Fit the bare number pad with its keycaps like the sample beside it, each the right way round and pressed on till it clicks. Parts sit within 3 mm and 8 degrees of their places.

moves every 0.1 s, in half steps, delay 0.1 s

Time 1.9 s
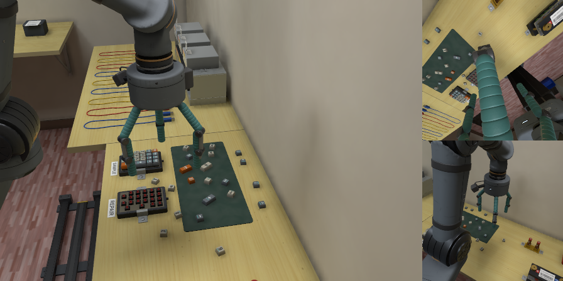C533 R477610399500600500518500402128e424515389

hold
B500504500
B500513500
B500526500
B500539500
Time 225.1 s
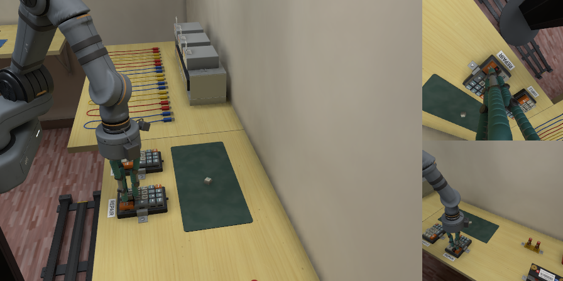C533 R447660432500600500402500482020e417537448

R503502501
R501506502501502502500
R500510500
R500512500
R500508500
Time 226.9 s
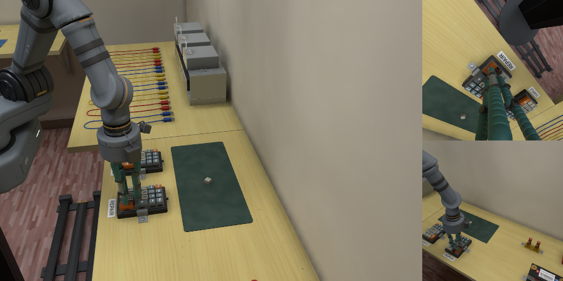C533 R447661432499600501401499483022e419538447

hold
hold
hold
hold
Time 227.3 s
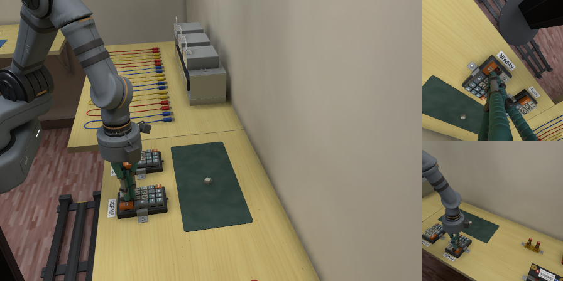C533 R447661432499600501401499483003e419538447

R503504501499500498500
R503510501
R503514501
R502514499
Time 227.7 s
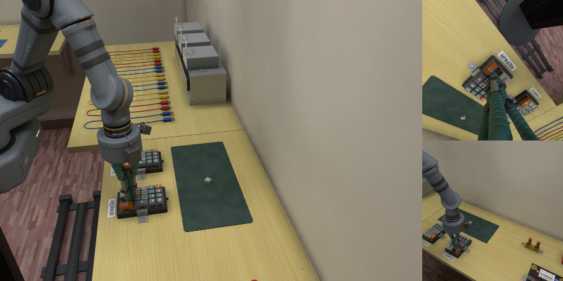C533 R447662433500600500401500483002e419539447

R502518499
R500520500
hold
hold
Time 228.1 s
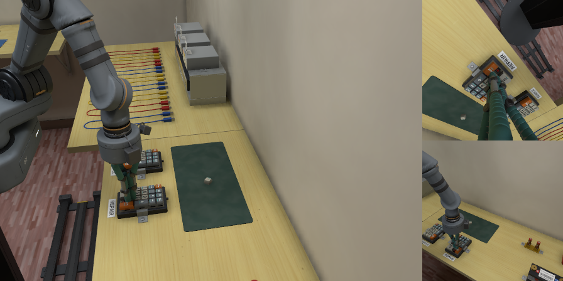C533 R447663433500600500401500483002e420539447

R500504500
R504488502500500500524
R521480511500502500500
R540482522500504500500
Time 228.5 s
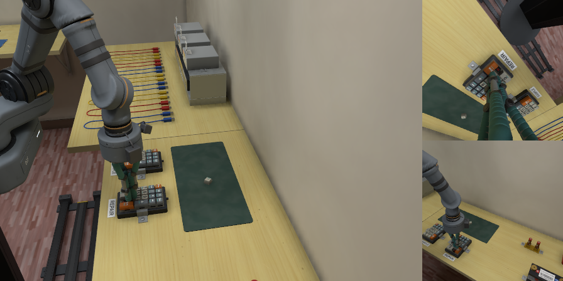C533 R449660433500600500401500484009e419538448

R570492536500506500500
R596498548500508500500e546528528
R607500553500510500500
R608502555500510500500
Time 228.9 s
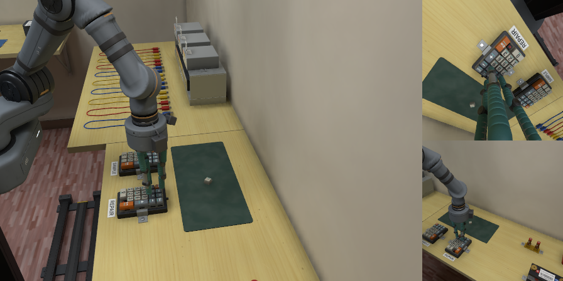C533 R468659443499600500401499489030e429543454

R610508554501510497500
R607514553502510496500
R595520549501508497500
R579522540501508497500
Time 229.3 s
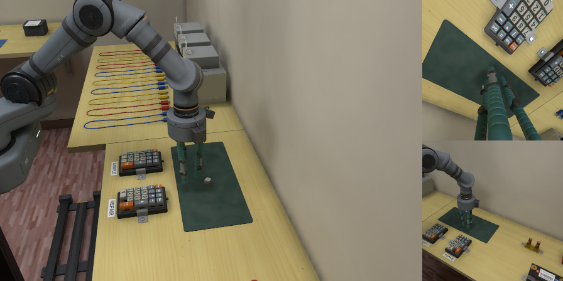C533 R490662455499600499400499496030e444554459

R557516526
R533510515502502496500
R513504506
hold
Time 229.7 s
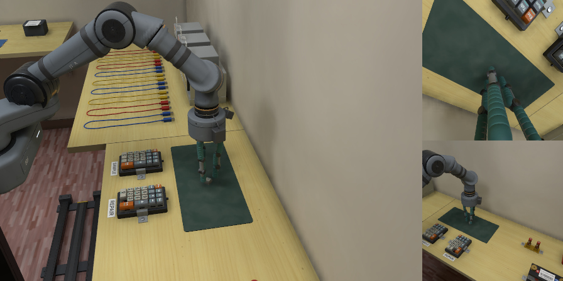C533 R499665459500600500400500499030e449559460

hold
R502500499500500500500
hold
hold
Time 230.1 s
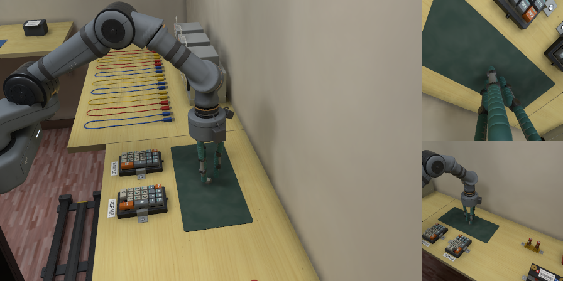C533 R499665459500600500400500499030e449559460

R500508500
R500514500
R500516500
R500514500
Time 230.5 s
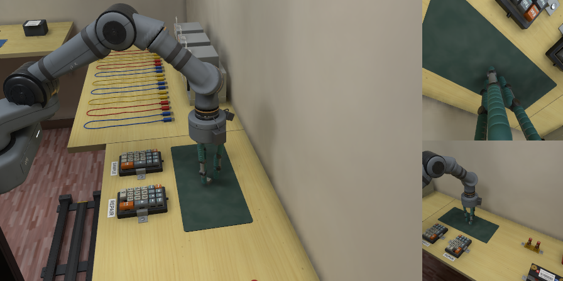C533 R499667459500600500400500499030e450560460

R500508500
R500504500500500500488
hold
hold
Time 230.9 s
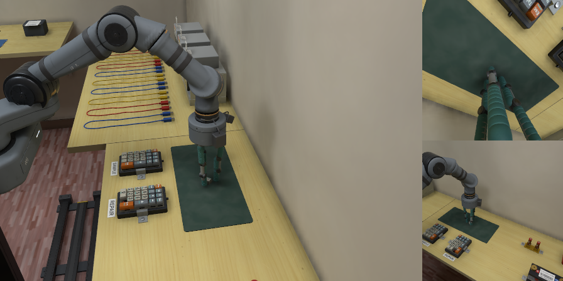C533 R499668459500600500400500499026e450561460

hold
hold
hold
R500496500500500500496
R500482500
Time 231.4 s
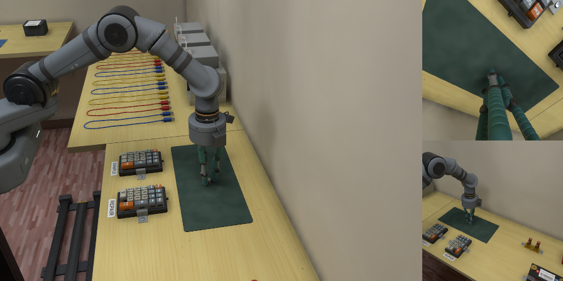C533 R499668459500600500400500499020e450561460

R497466499500498500500
R487456494500486500500
R473456487500470500500
R452470476501448502500
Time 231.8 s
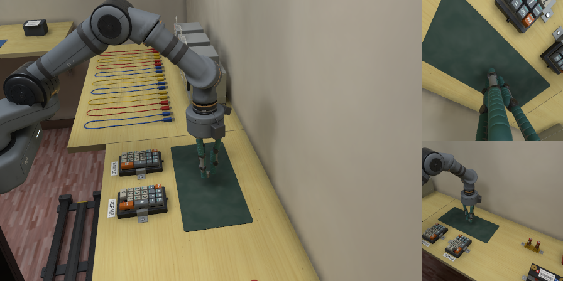C533 R496659458501600500401501488020e446554459

R436488470499428503500
R432498467498420501500
R430500468498420501500
R429500467499420503500
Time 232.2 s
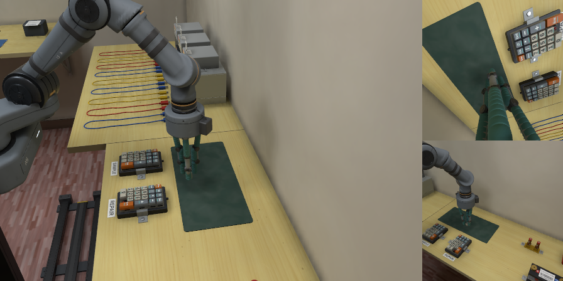C533 R482658451501600500424501436020e437545456

R431500466499420503500e464476485
R431500466499420503500
R430500468499420503500
R431500466498420501500
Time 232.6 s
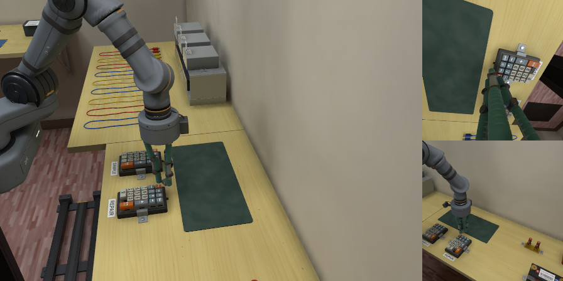C533 R466658443501600501475501403020e428539452

R431500466499418503500
R429500467499418503500
R432502467499422503500
R440504472498430501500
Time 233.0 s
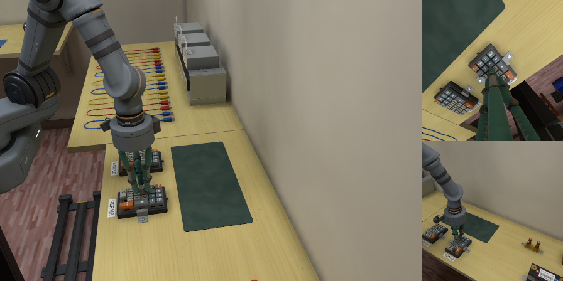C533 R451658436501600501535500406020e421534447

R449506475498438501500e476496489
R463508483499456503500e484502493
R479508492499476503500e493508497
R492506495e499504498
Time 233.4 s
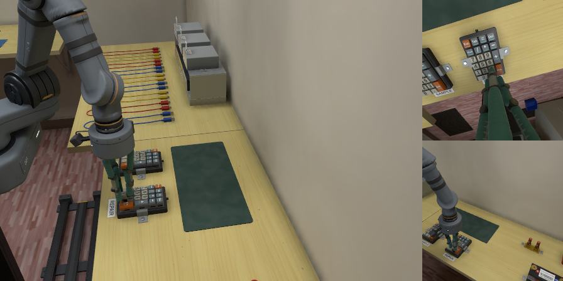C533 R442659432500600501564500423020e417534445

R499502498500498500500e497504502
Re498502501
hold
hold
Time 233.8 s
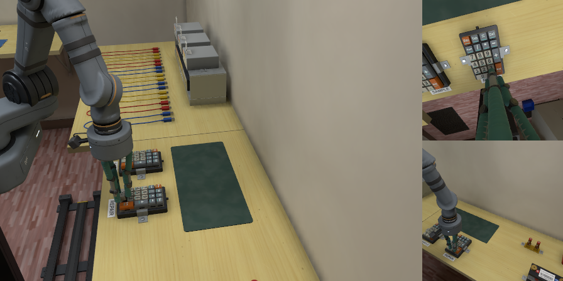C533 R442660432500600501565500424020e417534446

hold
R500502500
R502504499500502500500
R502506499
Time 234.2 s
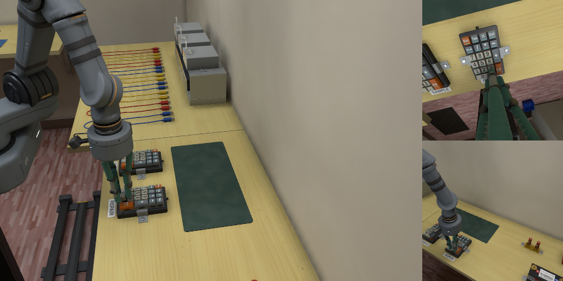C533 R442660431500600501564500423020e417535445

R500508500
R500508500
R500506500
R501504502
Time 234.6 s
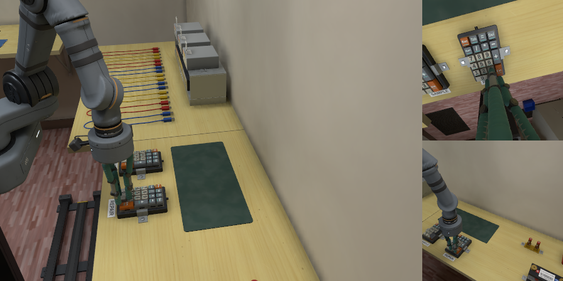C533 R442662431500600501564500423016e419536445

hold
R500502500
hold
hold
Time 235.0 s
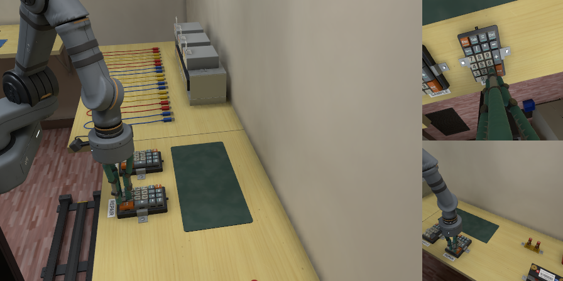C533 R443662432500600501564500423017e419536445

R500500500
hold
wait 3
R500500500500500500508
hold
